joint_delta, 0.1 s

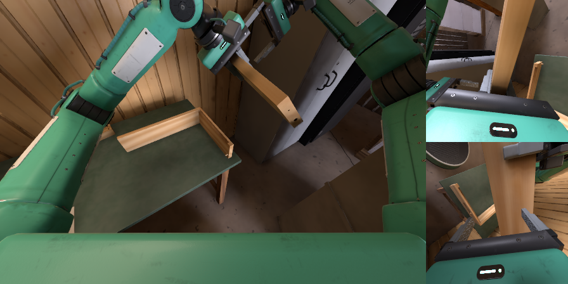R joints 100 30 -73 62 -48 97 -154, 673 -123 1296, -24 67 -70, -24 66 71, 110. L joints 84 16 -51 107 81 -84 -74, 532 -86 1281, 24 -66 -71, -24 67 -70, 22. Torso joints 673. Base. Head 0 50. Camera 134 -2 1459, 64 0 -77, 0 -100 0

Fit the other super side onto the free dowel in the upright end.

L492509497513500491534478 B500500500
